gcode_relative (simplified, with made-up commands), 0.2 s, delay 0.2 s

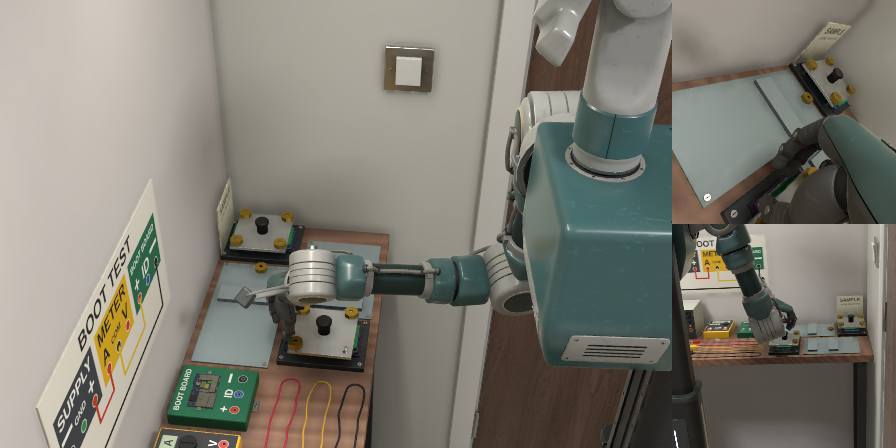R 437 -299 42, 0 -1 -100, 41 -91 1, 29, tips 20 26 124, 23 70 126, 6 70 125, -10 40 66, -21 39 59. Base. Camera 291 770 1108, 4 -78 -62, -100 -5 0

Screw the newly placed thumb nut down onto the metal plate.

G91 G1 X-5.9 Y13.2 Z0.1 A0.0 B0.0 C0.0 S28.5
M100 (thumb) -1.3 -1.4 0.5
M100 (base) 0.1 -0.1 0.0
